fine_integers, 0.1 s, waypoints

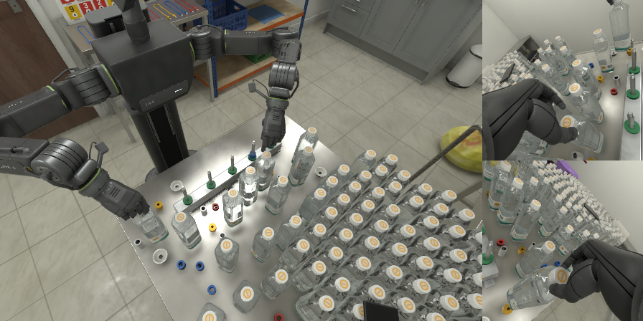R 491 -276 259, 1 0 -100, 87 50 1, 13, tips 13 22 104, 12 58 105, 5 38 53, -9 35 47, -18 35 42. L 524 120 249, -10 -10 -99, -75 67 0, 21, tips 13 -16 105, 13 -63 106, 5 -36 62, -8 -34 55, -18 -33 50. Base. Camera 831 -242 823, -43 38 -82, 64 77 3
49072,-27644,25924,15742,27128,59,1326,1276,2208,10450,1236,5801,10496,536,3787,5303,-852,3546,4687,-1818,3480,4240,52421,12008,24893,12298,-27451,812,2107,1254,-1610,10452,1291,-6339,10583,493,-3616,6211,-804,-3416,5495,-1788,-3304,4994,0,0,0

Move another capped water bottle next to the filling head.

47219,-26474,26083,15767,27235,51,44,1581,5367,9045,1809,2717,9099,536,3790,5295,-885,3481,4753,-1758,3307,4392,52449,12075,24843,12304,-27452,816,2042,1330,-1641,10451,1287,-6320,10580,481,-3628,6184,-804,-3420,5420,-1740,-3309,4949,-1,52,4
